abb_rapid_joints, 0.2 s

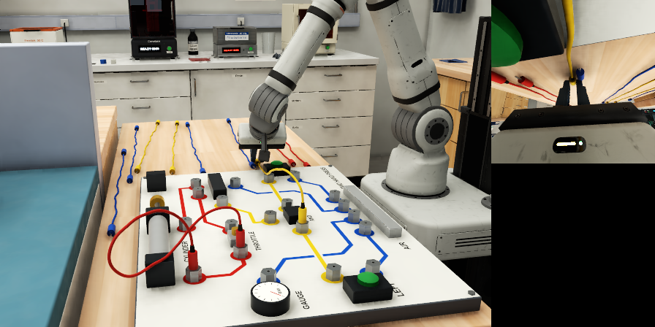R joints -6 18 128 -52 55 -39, 445 -106 24, -4 -66 -75, 100 -8 2, 12. Torso joints 393. Base. Camera 701 1074 402, -18 -93 -31, -98 19 0
MoveAbsJ [-5.9,18.4,128.4,-52.4,55.2,-39.3], vmax, fine, tool0;
g_MoveTo 12.1;
Set_torso [393.1];
Set_base [0.0,0.0,0.0];

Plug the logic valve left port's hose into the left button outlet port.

MoveAbsJ [-5.4,18.2,127.9,-50.5,55.2,-42.2], vmax, fine, tool0;
g_MoveTo 26.1;
Set_base [0.1,0.0,0.0];
